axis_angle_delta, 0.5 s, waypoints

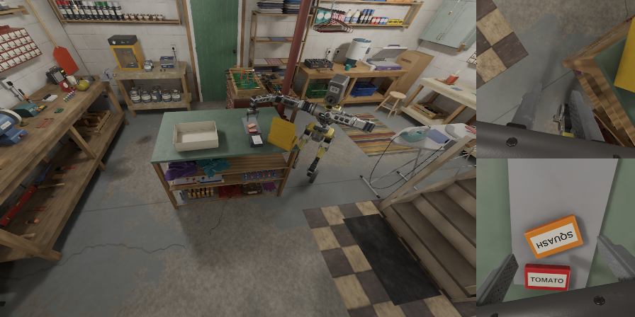R 446 -606 954, 1 1 -100, -90 44 0, 102. L 383 39 1003, 26 0 -97, -1 -100 0, 36. Base. Camera 1769 155 1925, -57 -40 -72, -60 80 3

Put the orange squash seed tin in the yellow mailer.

right position: 0.3 -0.4 -2.5; rotation: -0.54 0.07 0.84 1.0
left position: 0.0 0.0 0.0
base: 0.0 0.0 0.0
